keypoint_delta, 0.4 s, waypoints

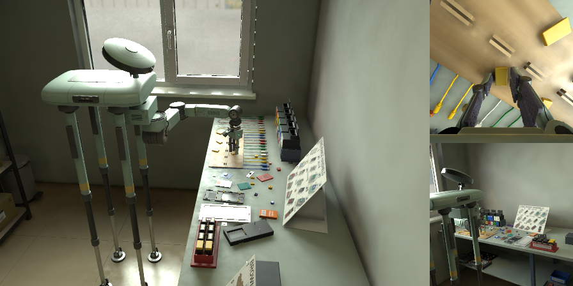R 121 1005 1869, 0 100 0, -52 0 85, 35. Base. Camera 1809, 0 46 89, 100 0 0

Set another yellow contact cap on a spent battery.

R500502500493500512507500488 B500500500
